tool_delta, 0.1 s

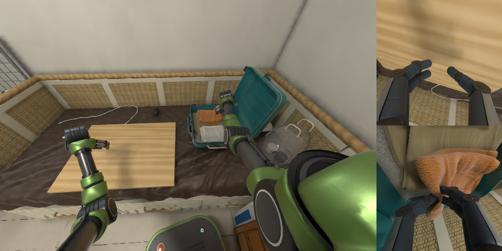R 250 673 801, -29 88 38, -96 -24 -17, 2, tips 0 -11 144, 12 8 146, -12 8 146. L -525 652 441, 17 90 40, -97 22 -8, 30, tips 0 24 145, 12 -23 146, -12 -23 146. Base. Head -18 46. Camera 793, 0 72 69, 100 0 0

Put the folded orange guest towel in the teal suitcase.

R511485516503498499498t500526484i500477488m500479489 L500500500500500500501t500501500i500500500m500500500 B500500500
